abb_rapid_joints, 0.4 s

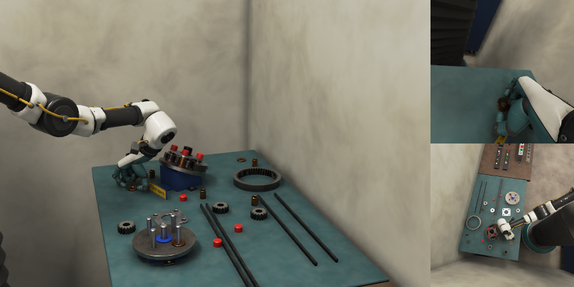R joints 46 0 38 34 -94 -106, 524 -141 847, 1 -3 -100, -27 96 -3, 24, tips 16 20 107, 16 74 107, 6 44 74, -10 40 66, -21 40 59. Torso joints 459. Base. Camera -375 -1302 1491, 69 64 -33, 68 -74 -1
MoveAbsJ [46.1,-0.2,37.8,33.8,-93.8,-106.2], vmax, fine, tool0;
g_MoveTo 24.0;
Set_thumb [16.1,19.8,106.7];
Set_index [16.4,74.0,107.4];
Set_middle [6.2,43.6,73.9];
Set_ring [-9.7,40.1,65.8];
Set_little [-21.4,39.6,59.1];
Set_torso [458.6];
Set_base [0.0,0.0,0.0];

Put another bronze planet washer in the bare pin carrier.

MoveAbsJ [46.0,-0.2,37.4,33.7,-93.3,-106.4], vmax, fine, tool0;
g_MoveTo 16.5;
Set_thumb [17.1,24.8,106.7];
Set_index [17.5,68.7,108.1];
Set_middle [6.2,43.4,73.5];
Set_ring [-9.7,40.0,65.5];
Set_little [-20.8,39.5,58.4];
